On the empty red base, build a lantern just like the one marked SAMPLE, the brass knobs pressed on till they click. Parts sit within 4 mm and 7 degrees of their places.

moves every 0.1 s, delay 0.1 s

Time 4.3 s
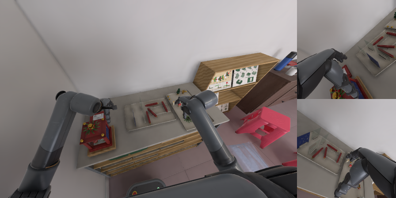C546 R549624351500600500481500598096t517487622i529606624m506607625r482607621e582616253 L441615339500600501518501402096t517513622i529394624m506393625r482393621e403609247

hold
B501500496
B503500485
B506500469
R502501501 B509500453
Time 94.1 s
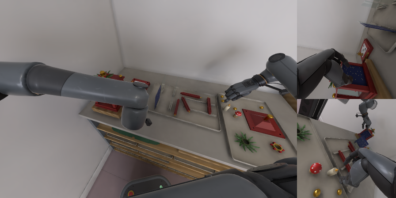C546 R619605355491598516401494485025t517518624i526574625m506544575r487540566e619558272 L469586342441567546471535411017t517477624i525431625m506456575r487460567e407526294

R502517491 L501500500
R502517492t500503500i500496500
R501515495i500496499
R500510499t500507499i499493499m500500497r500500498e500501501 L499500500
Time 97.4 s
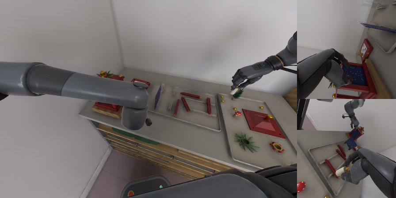C546 R610579355495599516400494503007t516530624i525563625m506544565r487541558e622545265 L469586342441567546471535411017t517477624i525431625m506456575r487460567e407526294

R453484519500509501500t503508498i499491497r500501499e496482504
R451492520501508501500
R450498520501508500500e495486510
R450500520500508500500e496498515
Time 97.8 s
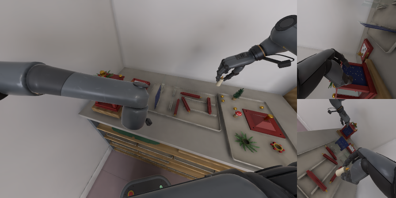C546 R590572363497599517402494517007t516530624i525562625m506544565r487542558e620537267 L469586342441567546471535411017t517477624i525431625m506456575r487460567e407526294

R451500520501507501500
R451501521501507501500 L501500500
R451501521501508500500
R449500522501507500500
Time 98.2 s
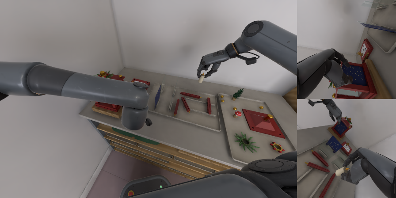C546 R568572372499599516404495528007t517530624i525562625m506544565r487542557e618540275 L469586342441567546471535411017t517477624i525431625m506456575r487460567e407526294

R448500521501507501500 L499500500
R447501521501507501500
R448501521501507500500
R449500521501507500500
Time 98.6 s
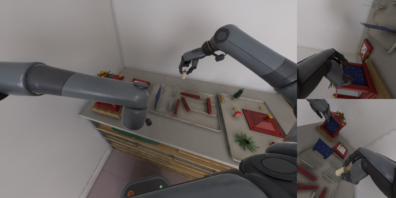C546 R546572381500599516408494538007t517530624i525562625m506544565r487542557e612549289 L469586342441567546471535411017t517477624i525431625m506456575r487460567e407526294

R449500521501507500500
R448501521501507500500
R448501521501507500500
R448501521501507500500
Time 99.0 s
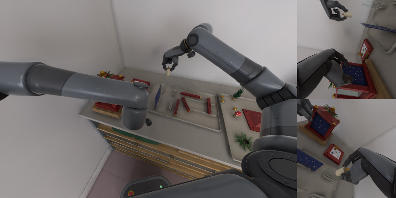C546 R524572390502599516412494548007t517530624i525562625m506544565r487542557e600554304 L469586342441567546471535411017t517477624i525431625m506456575r487460567e407526294

R448500521501507500500
R449501521501508500500
R449504521501508499500
R449508520501508499500e455497520
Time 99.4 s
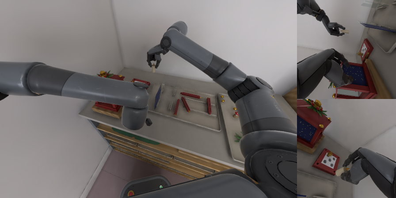C546 R503572398504599516418494558007t517530624i525562625m506544565r487542557e583555317 L469586342441567546471535411017t517477624i525431625m506456575r487460567e407526294

R451516519501508500500e457500515
R455525518501509500500e458505511
R463536515501510499500
R472544511501510499500
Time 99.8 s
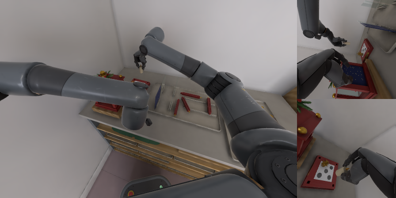C546 R483580406506599515427495568007t517530624i525562625m506544565r487542557e564555324 L469586342441567546471535411017t517477624i525431625m506456575r487460567e407526294

R482549507502509500500
R490550504502508500500
R496542502501505500500
R499529500500503500500
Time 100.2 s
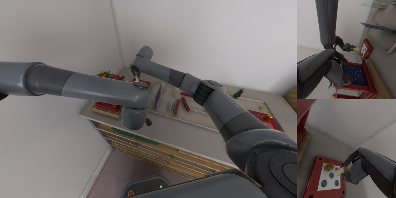C546 R476601409509599515436494577007t517530624i525562625m506544565r487542557e555564324 L469586342441567546471535411017t517477624i525431625m506456575r487460567e407526294

R500515500
R499505500
hold
hold
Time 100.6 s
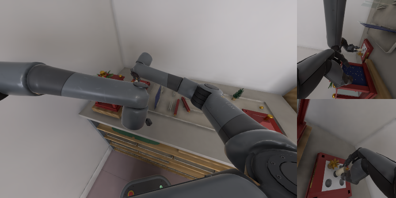C546 R476606409509599514437494578007t517530624i525562625m506544565r487542557e554567323 L469586342441567546471535411017t517477624i525431625m506456575r487460567e407526294

hold
R500504499501500500500
R501508498502500500500
R501508499
R501506500
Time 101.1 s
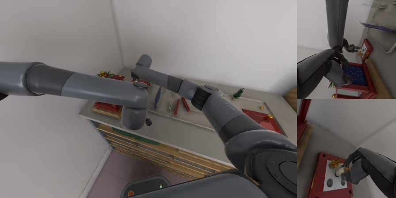C546 R476609409509598516437493578007t517530624i525562625m506544565r487542557e554569322 L469586342441567546471535411017t517477624i525431625m506456575r487460567e407526294

R500504500
R500504500
hold
R500501499
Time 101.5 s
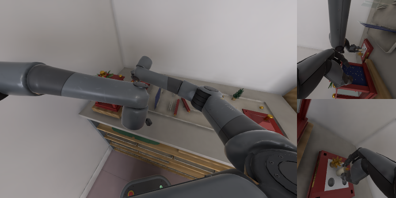C546 R476611409509598516437493578007t517530624i525562625m506544565r487542557e554570322 L469586342441567546471535411017t517477624i525431625m506456575r487460567e407526294

hold
R500500500
hold
hold
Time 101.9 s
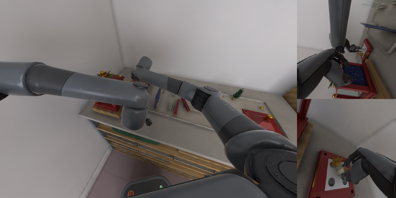C546 R476611409509598516437493578007t517530624i525562625m506544565r487542557e555570322 L469586342441567546471535411017t517477624i525431625m506456575r487460567e407526294

R500501500t502506499i499494498
R500502500t501502500i500498500
R500502499t500499500i500501500
Rt500499500i500501500
R500501500t500498500i500502500
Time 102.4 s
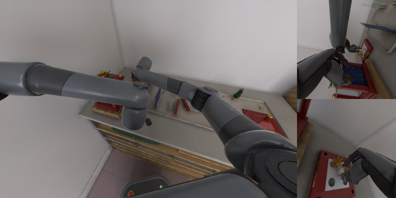C546 R476611409509598516437493578009t517529624i525563625m506544565r487542557e554570322 L469586342441567546471535411017t517477624i525431625m506456575r487460567e407526294

Rt500498500i500502500
Rt500494500i500506500m500500501r500499501
Rt500495500m500499505r500499505
Rt500497500m500500506
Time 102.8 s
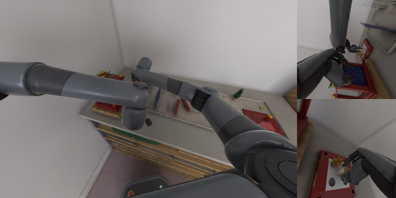C546 R476612409509598516437493578013t516526624i525566625m506544566r487542558e554570322 L469586342441567546471535411017t517477624i525431625m506456575r487460567e407526294

Rm500500506r500499506
R500499500m500500505r500499505
R500491500e502493502
R500480500m500500502
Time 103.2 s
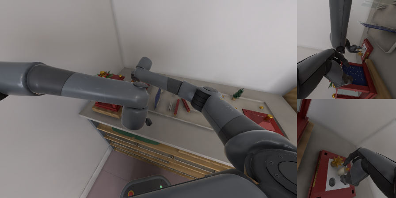C546 R476611409509598516437493578018t516523624i526570625m506544573r487541564e554570322 L469586342441567546471535411017t517477624i525431625m506456575r487460567e407526294

R500471499t500494500i500506500r500500501
R502466499t501492500i501508500
R507459497501500499500
R515454493
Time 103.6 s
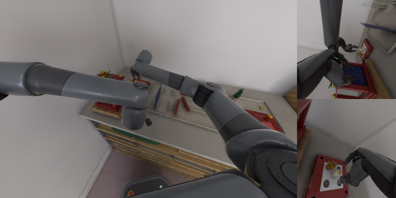C546 R476600409508598516437492578024t517519624i526574625m506544575r487540566e556565323 L469586342441567546471535411017t517477624i525431625m506456575r487460567e407526294

R527458488501500499500
R538467484501500498500e538488494
R545480480e545492489
R548489479500499499500
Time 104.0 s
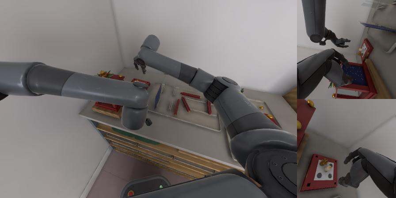C546 R487583404510598519437492577029t517515624i526578625m506544575r487540567e567559323 L469586342441567546471535411017t517477624i525431625m506456575r487460567e407526294

R550498478500499498500
R550500478
R550501477500500499500
R550501477501500499500
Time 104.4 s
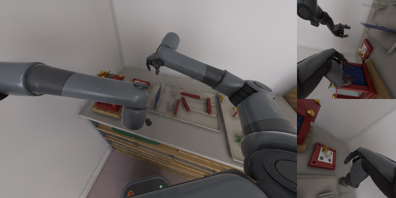C546 R508580395512597520437492577029t517515624i526578625m506544575r487540567e588558314 L469586342441567546471535411017t517477624i525431625m506456575r487460567e407526294

R550501478
R550501478500500499500
R550501478e536475457
R550501478500500498500
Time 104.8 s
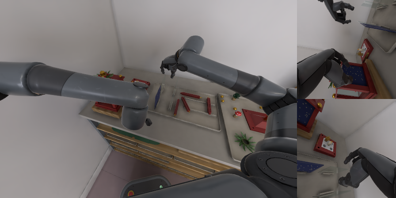C546 R530580385513597522436491577029t517515624i526578625m506544575r487540567e606555298 L469586342441567546471535411017t517477624i525431625m506456575r487460567e407526294

R550501478
R550501477
R549500477500499499500
R548500478500499498500e487424450
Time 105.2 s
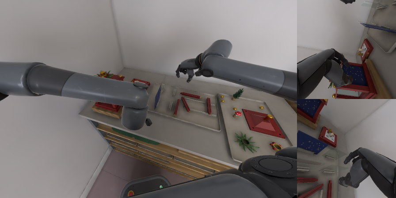C546 R552580376514596522436492577029t517515624i526578625m506544575r487540567e617537276 L469586342441567546471535411017t517477624i525431625m506456575r487460567e407526294

R548500478e478435457 L499500499
R550499479501501499500e480455462
R552498479e487475466
R552499478500500499500
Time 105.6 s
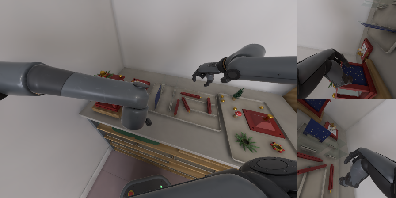C546 R573580366516596524435492576029t517515624i526578625m506544575r487540567e610509257 L469586342441567546471535411017t517477624i525431625m506456575r487460567e408526294

R551500478500500499500 L501500500
R550500478500500499500
R550500478
R550501478500500499500
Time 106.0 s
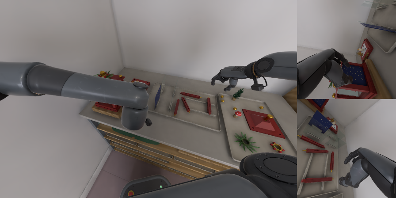C546 R596580357517595526436491576029t517515624i526578625m506544575r487540567e609507244 L469586342441567546471535411017t517477624i525431625m506456575r487460567e407526294

R549505478500499498500
R548511479500499498500
R543521482501500498500
R537532484
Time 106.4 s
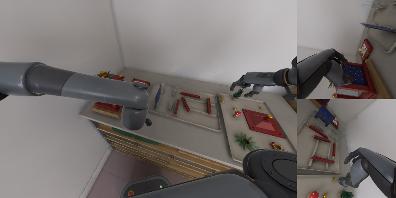C546 R617582347518595526435491575029t517515624i526578625m506544575r487540567e610512235 L469586342441567546471535411017t517477624i525431625m506456575r487460567e407526294

R527542488
R518546492501500499500
R509540496501500498500
R503529498
